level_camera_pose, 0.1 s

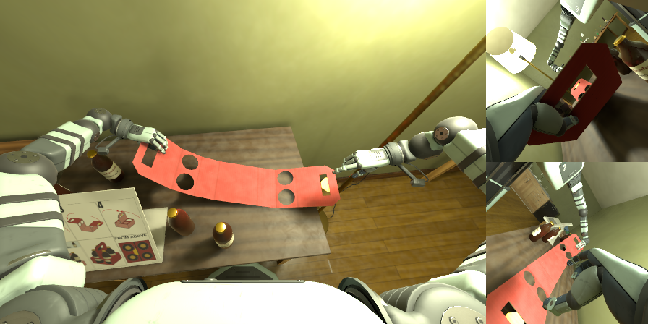R 317 532 297, -40 91 3, -91 -40 -6, 48, tips 13 -2 103, 13 81 104, 5 36 62, -8 34 56. L -278 551 399, 46 88 -6, -87 47 16, 0, tips 12 -32 103, 18 -41 105, 4 -41 103, -11 -39 101. Base. Head 0 57. Camera 735, 0 84 54, 100 0 0
R579633324460591503409460494048t500500500i500500500m500500500r500500500 L431638350546588494413547516000t500500500i500500500m500500500r500500500 B500500500 E500500

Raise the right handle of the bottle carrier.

R582635324460592502409460494048m499500500 L431638350539592495410540516000t502470483i498521488m500506496r501504498
